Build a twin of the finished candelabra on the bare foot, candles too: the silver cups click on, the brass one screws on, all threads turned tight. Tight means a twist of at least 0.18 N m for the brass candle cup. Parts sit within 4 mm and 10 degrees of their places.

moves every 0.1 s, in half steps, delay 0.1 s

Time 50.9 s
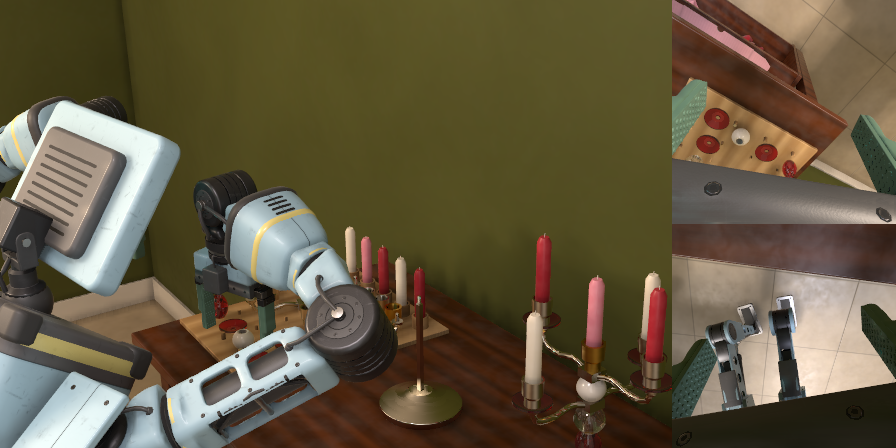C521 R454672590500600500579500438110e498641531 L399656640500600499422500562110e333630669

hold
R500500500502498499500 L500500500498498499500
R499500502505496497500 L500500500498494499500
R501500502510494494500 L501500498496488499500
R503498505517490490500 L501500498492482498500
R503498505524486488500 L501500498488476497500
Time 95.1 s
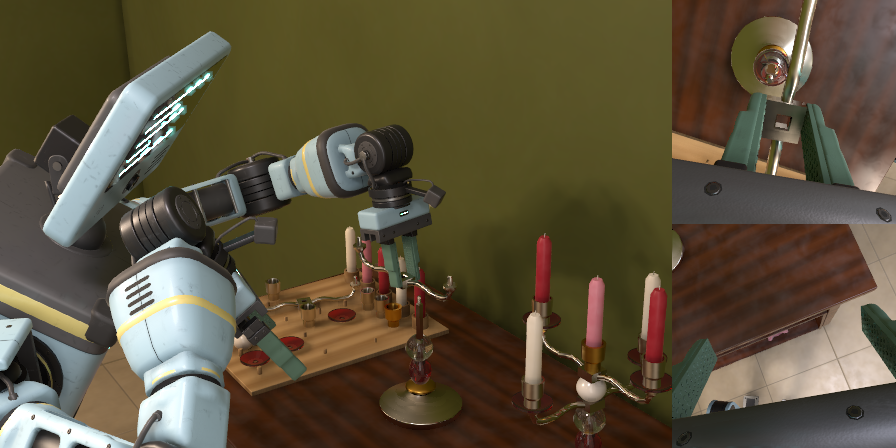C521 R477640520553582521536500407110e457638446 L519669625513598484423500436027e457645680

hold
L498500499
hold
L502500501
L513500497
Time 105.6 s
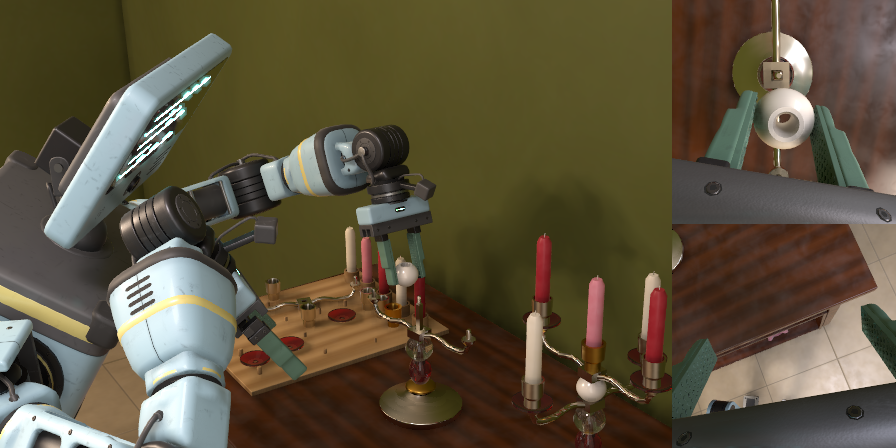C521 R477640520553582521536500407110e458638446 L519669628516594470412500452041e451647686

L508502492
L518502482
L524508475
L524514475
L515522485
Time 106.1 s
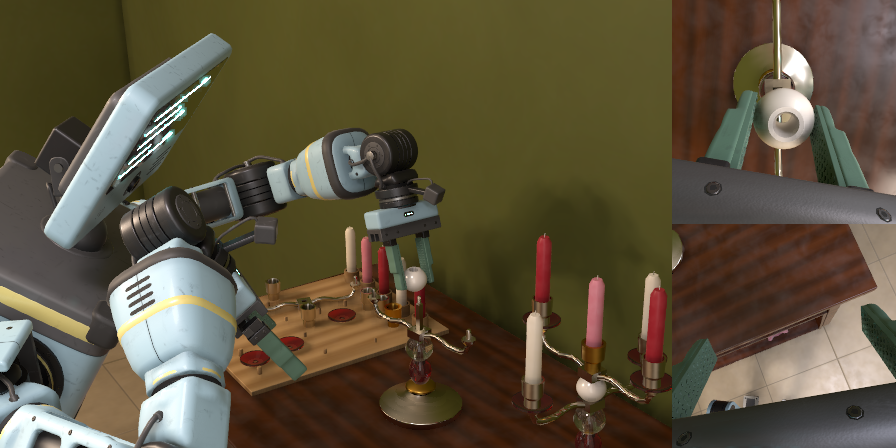C521 R477640520553582521536500407110e458638446 L523671624516594470412500452041e454647683

L503528497
L500534500
L500538500
L500546500
L500552500
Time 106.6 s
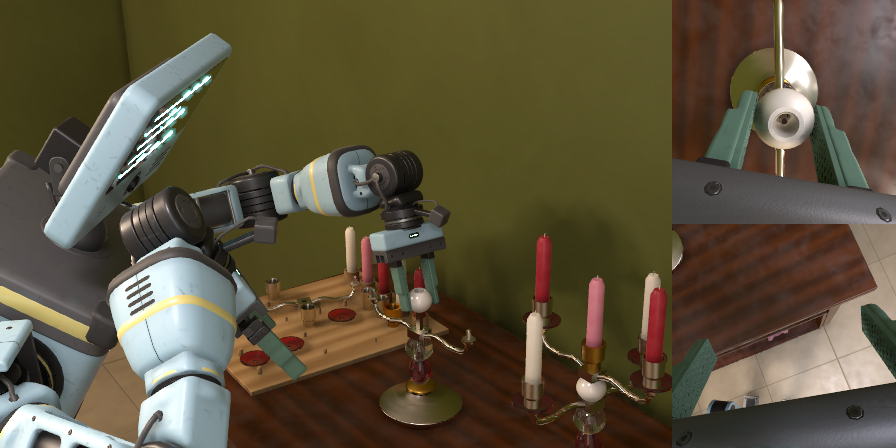C521 R477640520553582521536500407110e458638446 L524680623516594470412500452041e455651682

L499542502
L499524502
L500510500
hold
hold
L500502500500500500514
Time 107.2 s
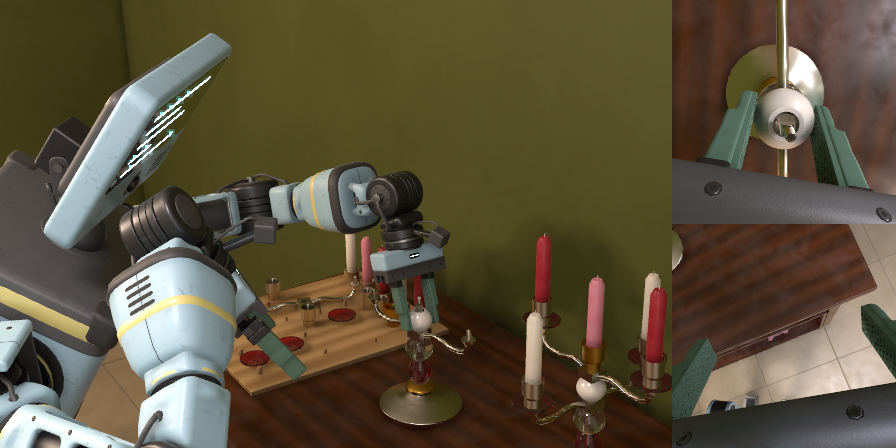C521 R477640520553582521536500407110e458638446 L524687623516594470412500452041e454655683

hold
hold
hold
L498494501
L496482505
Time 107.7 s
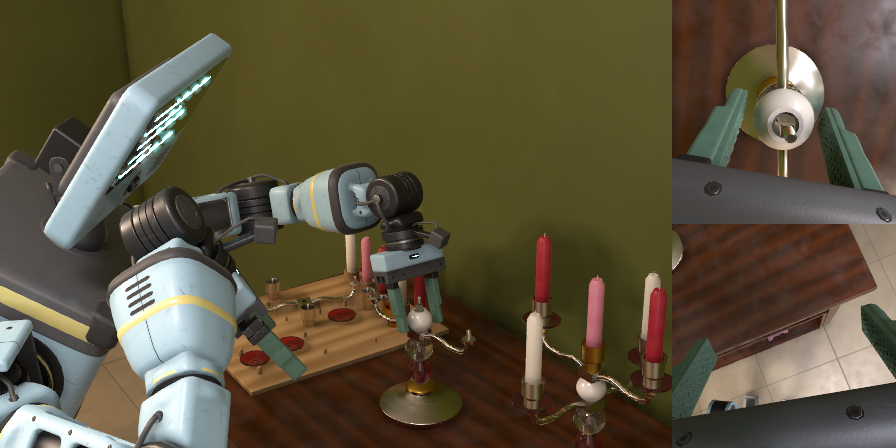C521 R477640520553582521536500407110e458638446 L524688623516594470412500452055e454655683

L492462512500498500489
L487438523500496500500e493466510
L478428540501488502500
L469430558502476507500
L463456566504470509500
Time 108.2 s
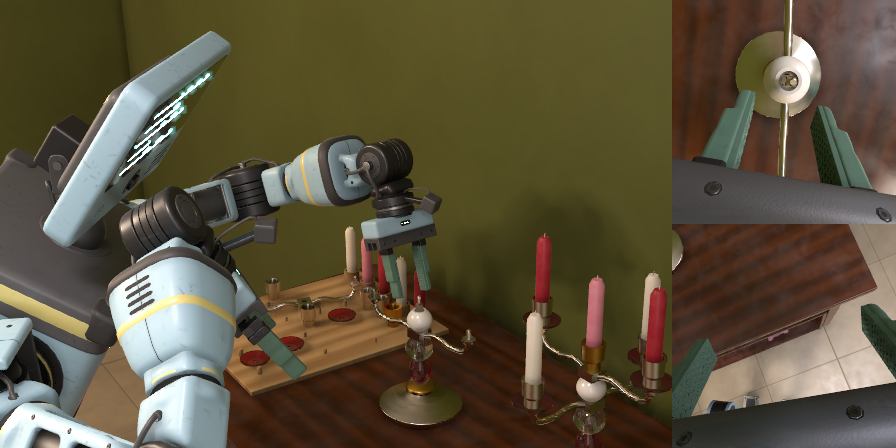C521 R477640520553582521536500407110e457638446 L520674630517594472416499446044e451649686

L464492569504468509500
L461522572504466509500
L456536581504466509500
L452540588504466509500
L450540588504466509500
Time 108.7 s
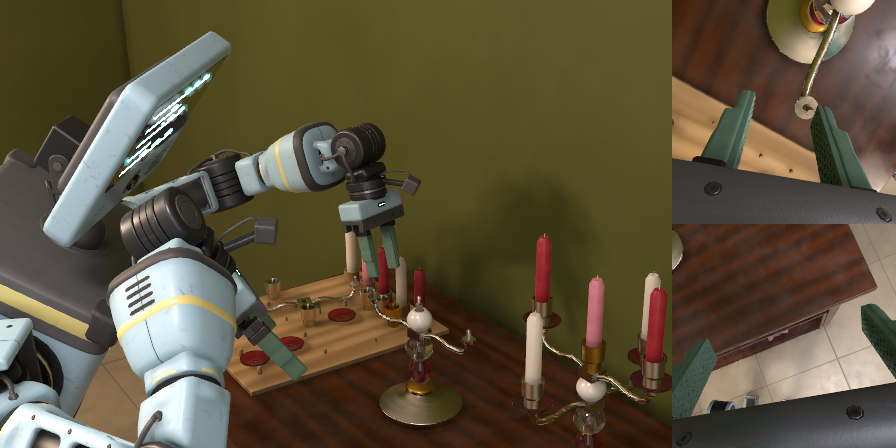C521 R477640520553582521536500407110e457638446 L509675651517597480438495422044e438648697

L450540590506466510500
L450540590506468510500
L450542590504466509500
L450542590504466509500
L448540587504466509500
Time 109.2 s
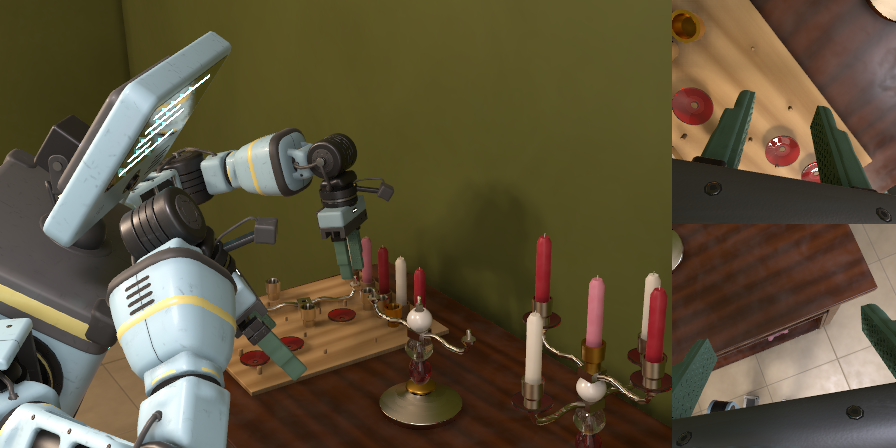C521 R477640520553582521536500407110e457638446 L496687676513598489466494406044e419649706

L448540587504466509500
L450540590504466509500
L450540590504466509500
L448540589506466510500
L448540587506466510500
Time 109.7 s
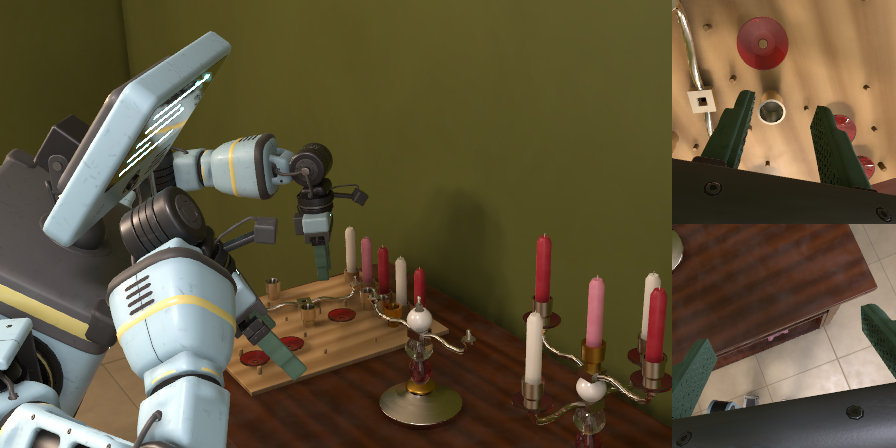C521 R477640520553582521536500407110e457638446 L482698701507600495499495400044e402647709

L455538579504470507500
L464534563504474507500
L473530544503480505500
L484526529501488502500
L491516516501492502500
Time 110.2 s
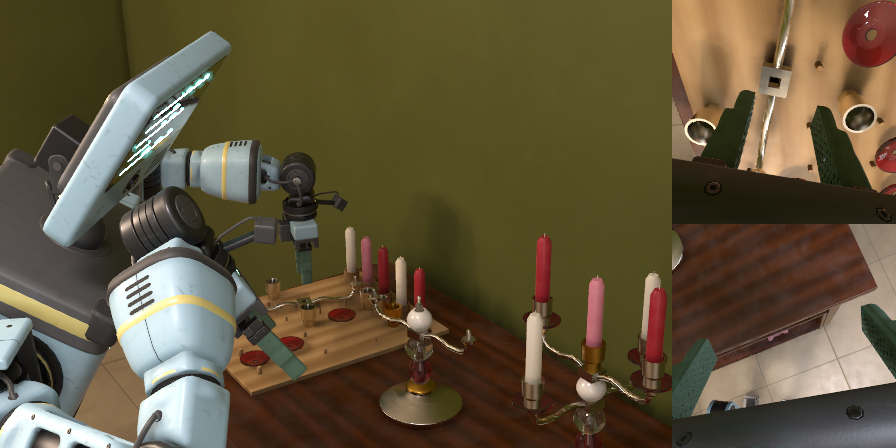C521 R477640520553582521536500407110e457638446 L472708718501600499523499403044e395645710

L498506506
L500502500
hold
hold
L500508500
L502520499500502500500
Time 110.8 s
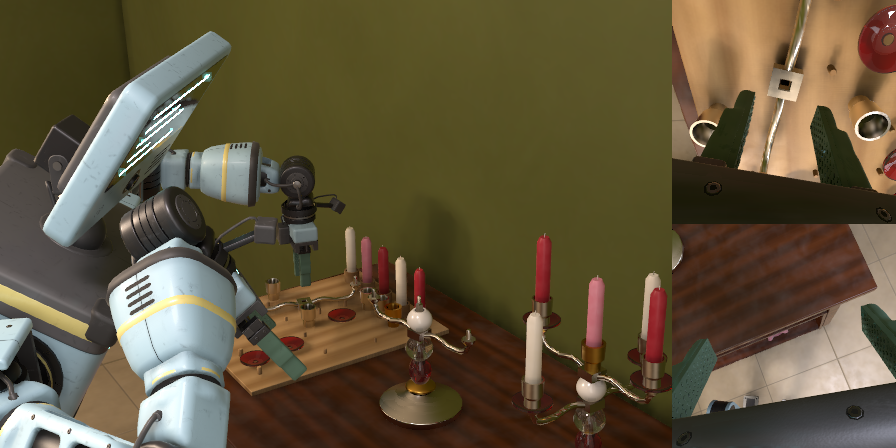C521 R477640520553582521536500407110e457638446 L471709720500600500526500403044e395645710

L502536499
L502548501
L500548500
L501540498
L501528498
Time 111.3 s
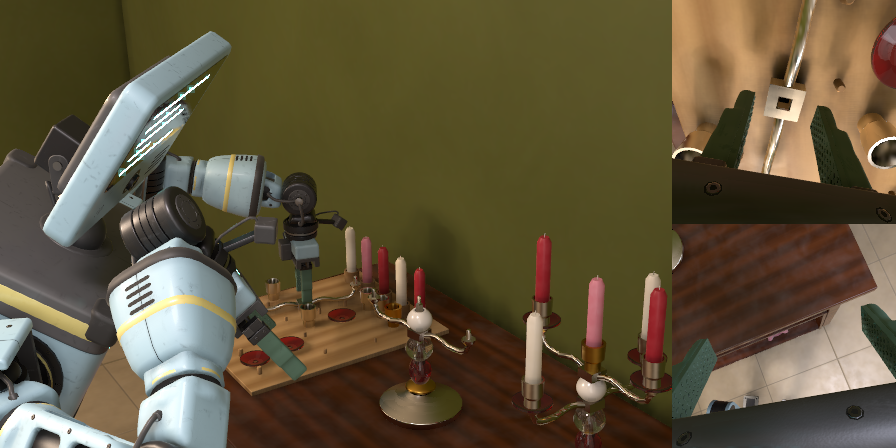C521 R477640520553582521536500407110e457638446 L472719719500600500525500403044e397646710

L500518500
hold
hold
L500500500500500500472
hold
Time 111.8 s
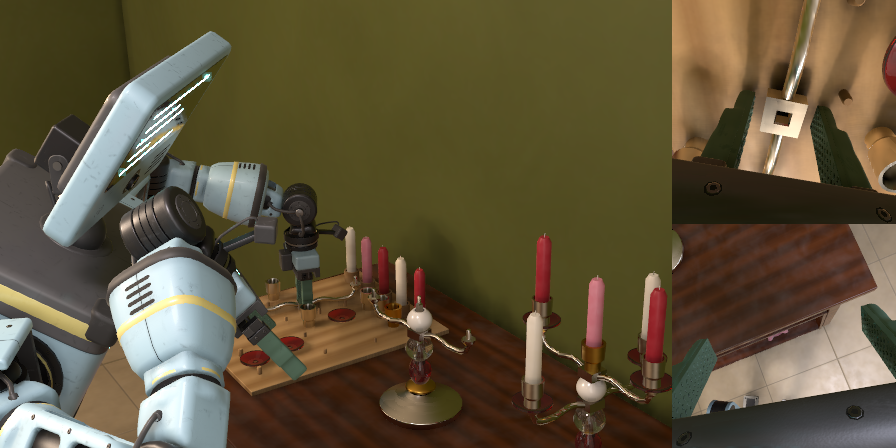C521 R477640520553582521536500407110e457638446 L472723719500600500525500403044e398647710

hold
hold
hold
hold
L501486498
L504470495
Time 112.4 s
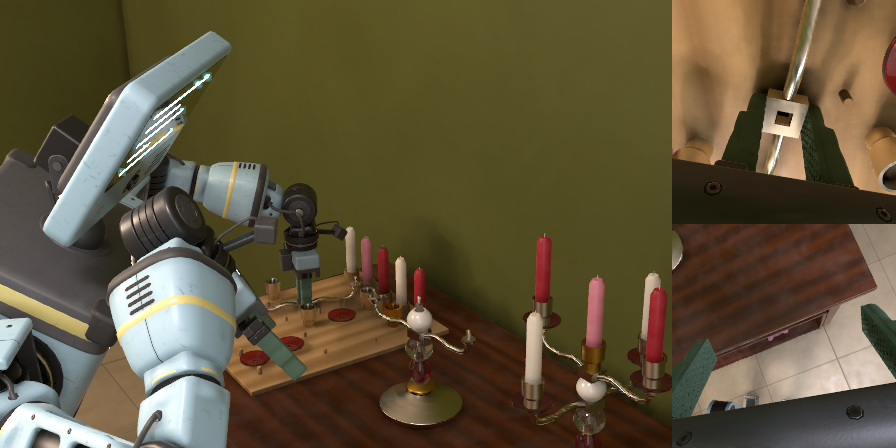C521 R477640520553582521536500407110e457638446 L472723719500600500525500403027e398647710

L509446482500496500500
L518426466500492500500
L524414453500490500500
L528410444500488500500
L530414438500488500500
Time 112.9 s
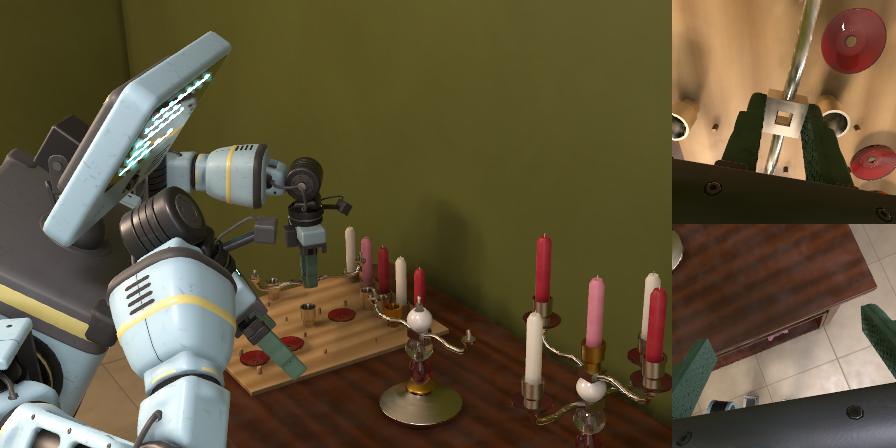C521 R477640520553582521536500407110e457638446 L476705711500600500531500405027e398646710

L534422431500490500500
L541432422500488500500
L542442416500486500500
L544452411500488500500
L547462407500488500500e574506479
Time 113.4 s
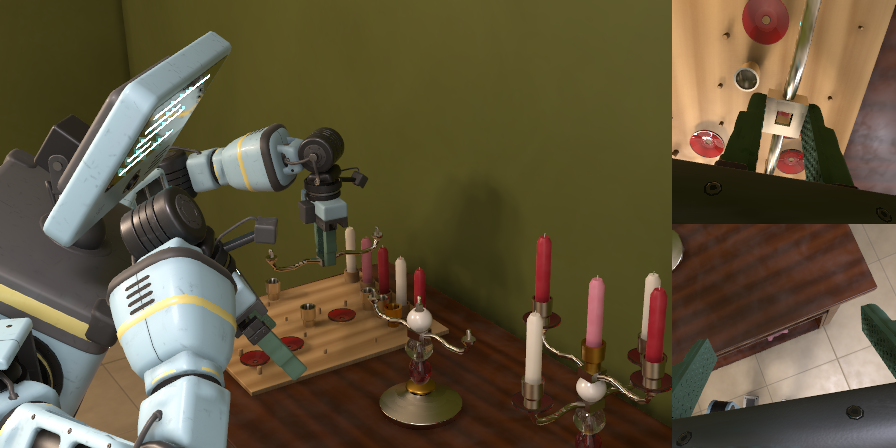C521 R477640520553582521536500407110e457638446 L486686690500600500542500409027e410649708

L547468405500488500500
L547470405500488500500
L547472405500488500500e579488464
L548470403500488500500e575464461
L548468403500488500500e568456459
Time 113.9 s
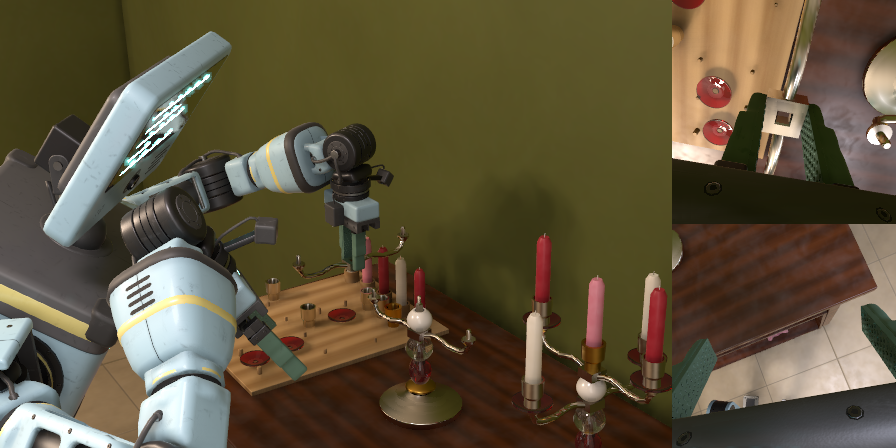C521 R477640521553582521536500407110e457638446 L499678664500600500553500415027e433649700

L547468405499488498500e568450451
L547470405499488498500e563448447
Re499500498 L547472405500488500500e560454440
Re500500500 L543478412500488500500e555458439
L539484422501490498500e542468445
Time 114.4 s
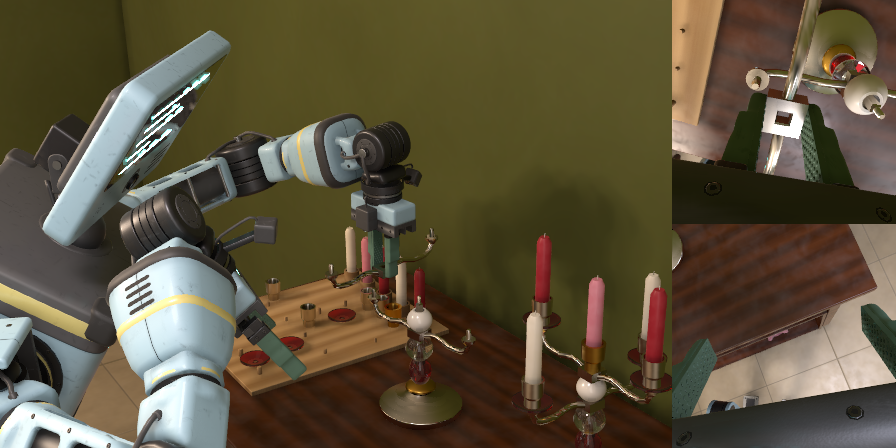C521 R477640520553582521536500407110e457638446 L512670637499600500562501422027e451636685

L526498445501494498500
L514512471498496499500
L505514489
hold
hold
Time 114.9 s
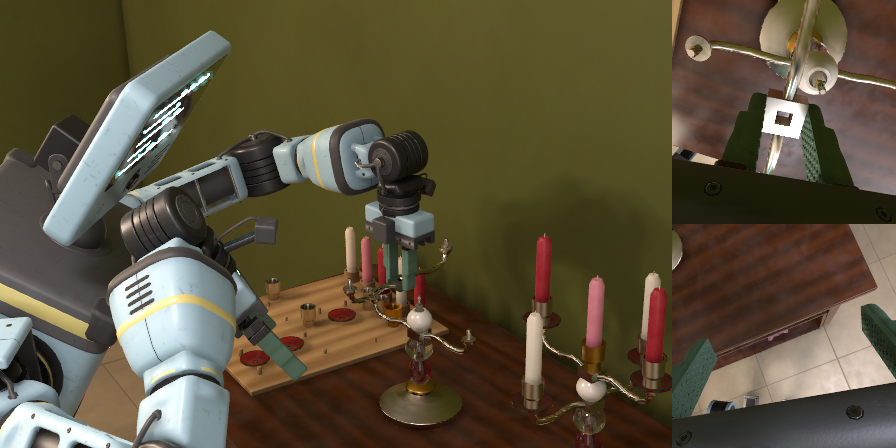C521 R477640521553582521536500407110e457638445 L516671627500600500566500425027e459633676

hold
L509500498
L521502493
L532504488
L537506486
L526514491
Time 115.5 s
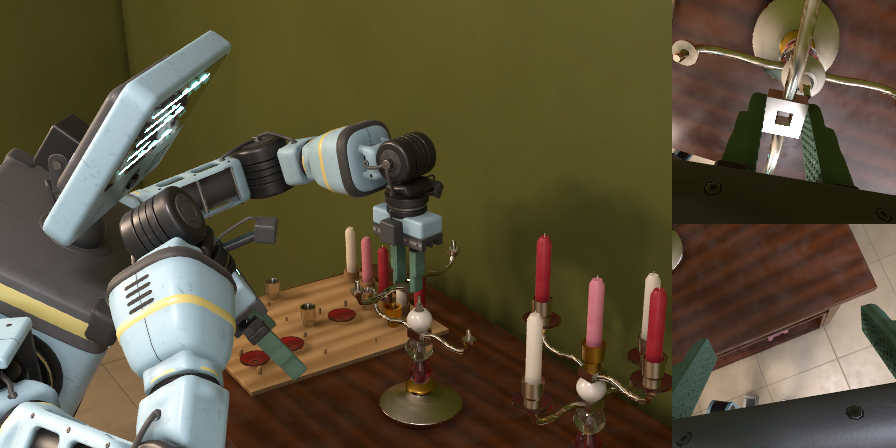C521 R477640520553582521536500407110e457638445 L521671626500600500566500425027e461633673

L509520496
L500520500
L498518499
L500518500
L500518500
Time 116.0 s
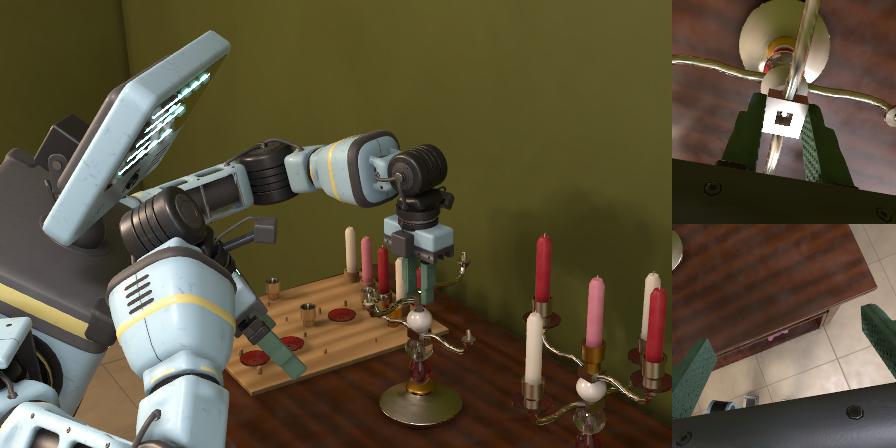C521 R477640521553582521536500407110e457638445 L524676624500600500566500425027e463635670

L500518500
L500514500
hold
L498502499502500501500
hold
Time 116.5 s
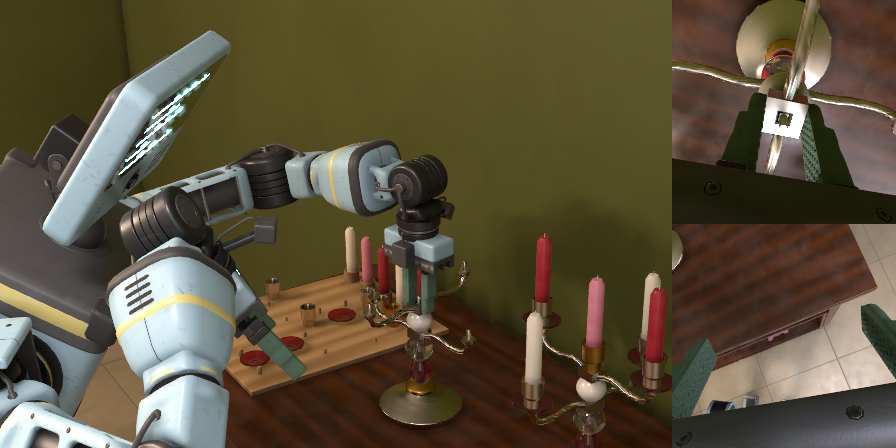C521 R477640520553582521536500407110e457638445 L524680624500600500566500425027e463637671

hold
L500500500
hold
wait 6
L500500500500500500517
hold
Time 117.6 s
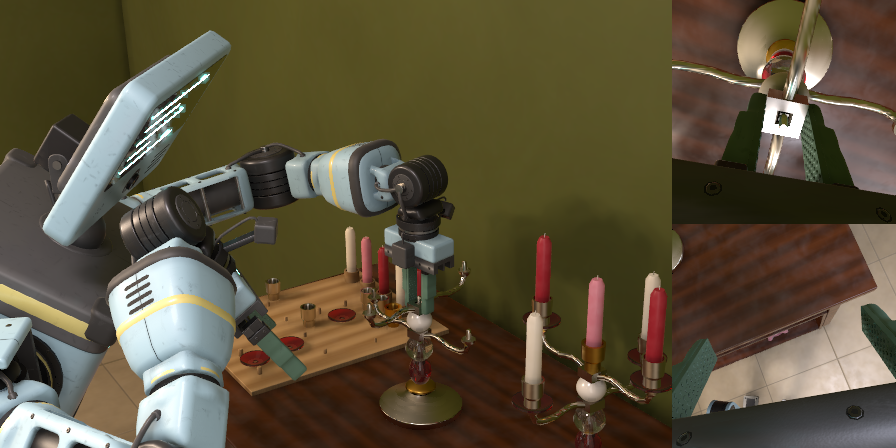C521 R477640520553582521536500407110e457638445 L524680624500600500566500425029e463637671

hold
hold
L500498500
L499488502
L496474507501498498500
L483464524505494497497
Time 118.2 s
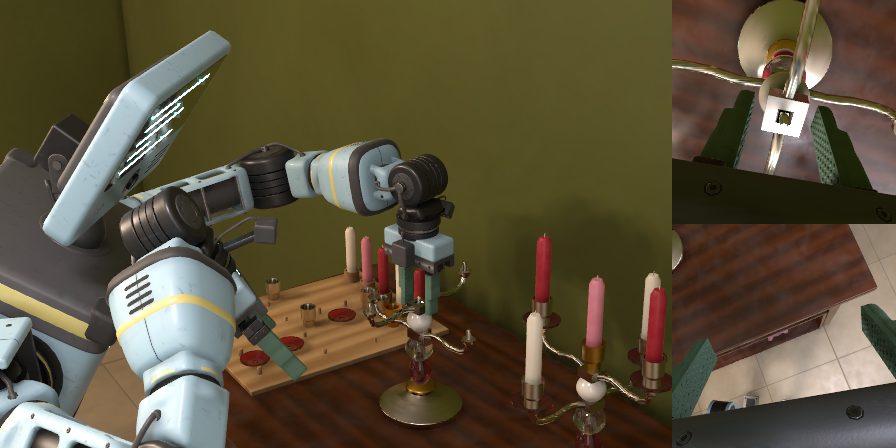C521 R477640520553582521536500407110e457638445 L524679624500600500566500425044e463636671

L468458547508490494500
L455466572512486493500
L446478589517482492500
L445488599519478491500
L450494598518478488500
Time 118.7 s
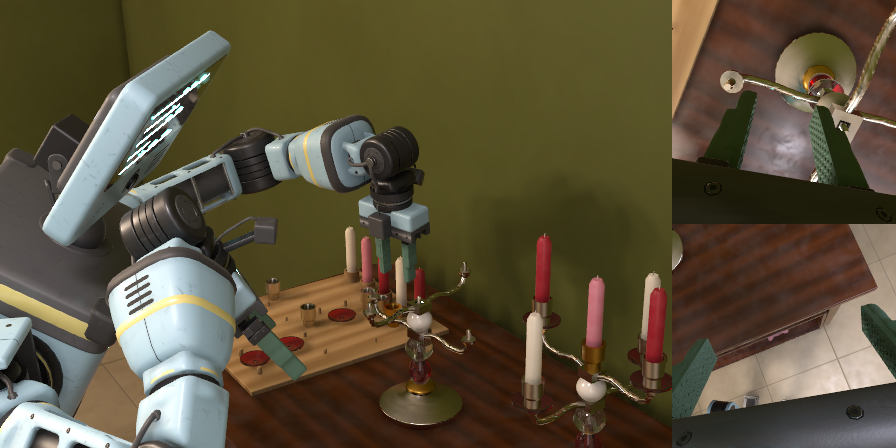C521 R477640520553582521536500407110e457638445 L514670640506599510574503433041e453633682

L459508603517480490500
L470522606517482492500e439510547
L486540602517482492500
L498552595517482490500
L512568584519480491500
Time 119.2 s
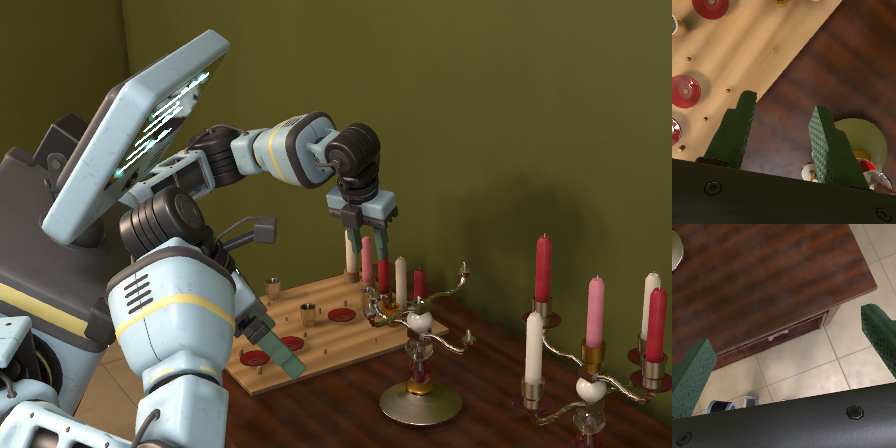C521 R477640521553582521536500407110e457638445 L505674668512595528586504449041e437635697

L521576572520478489500
L527584566520478489500
L528584562518480488500
L527580558518482488500
L523570550515486490500e515518492
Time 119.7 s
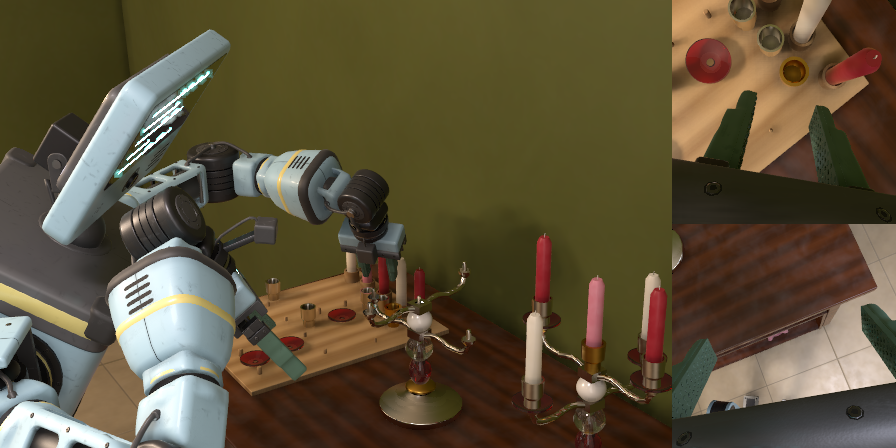C521 R477640520553582521536500407110e457638445 L511695688513588546594503467041e435644699

L517550534510490493500
L513526520505494495500
L506512508
hold
hold
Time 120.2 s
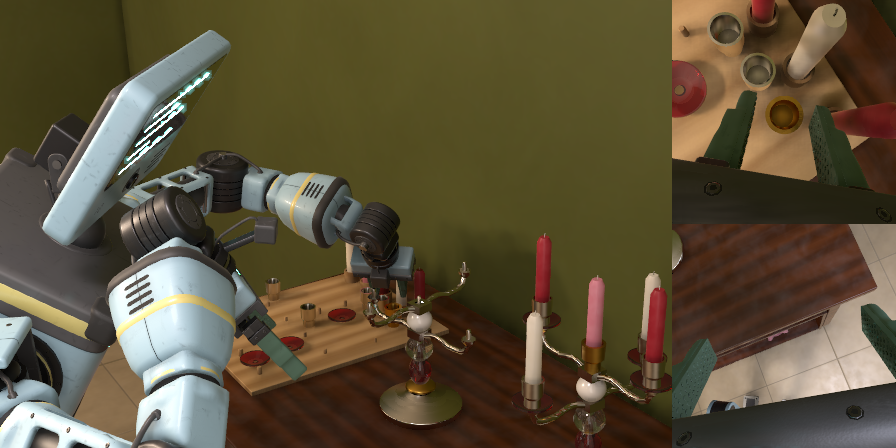C521 R477640520553582521536500407110e457638445 L515707697513583554597500476041e437647697

L500502500
L503512503
L507524506
L507540504
L506550502
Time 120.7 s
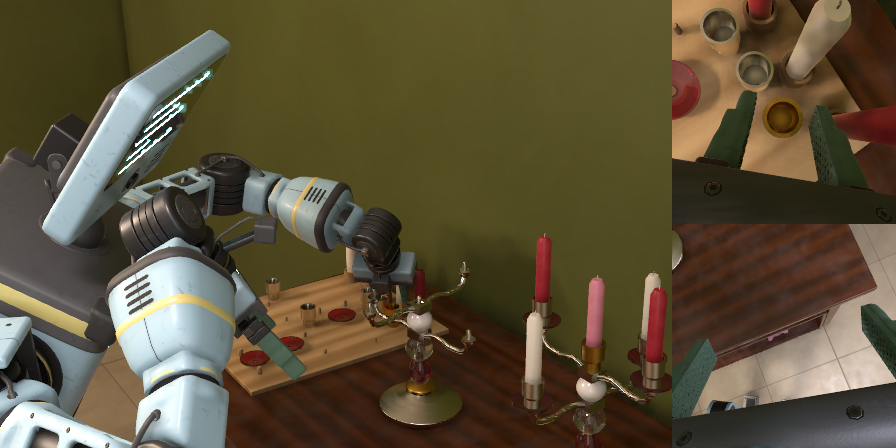C521 R477640520553582521536500407110e457638445 L516710697513583554597500476041e438648697

L502542501
L500526500
L500512500
hold
hold
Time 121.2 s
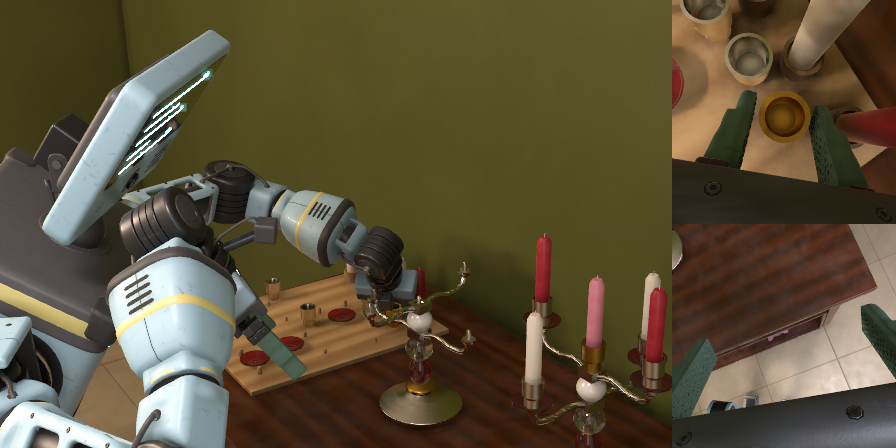C521 R477640520553582521536500407110e457638445 L516719697513583554597500476041e439651695

L500500500500500500481
hold
hold
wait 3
L500488500
L499472496
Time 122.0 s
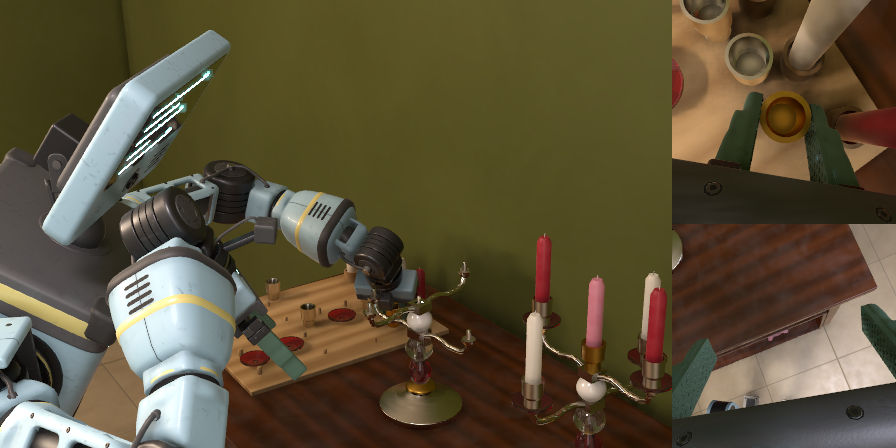C521 R477640520553582521536500407110e457638445 L516719697513583554597500476032e439652695

L502450480500498500500
L503434461
L505430437500496500500e523474486
L506436421e536472475
L508438413502496501500
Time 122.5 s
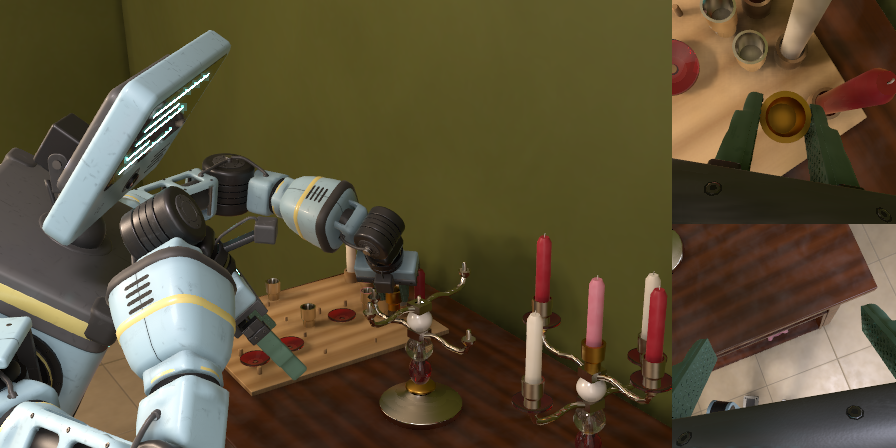C521 R477640520553582521536500407110e457638445 L516705689513583554597500477032e441647694

L508436413
L506438412500496500500
L506438412e544462456
Re500498500 L505438414500496500500e541440451
L507436415500496500500e537426444
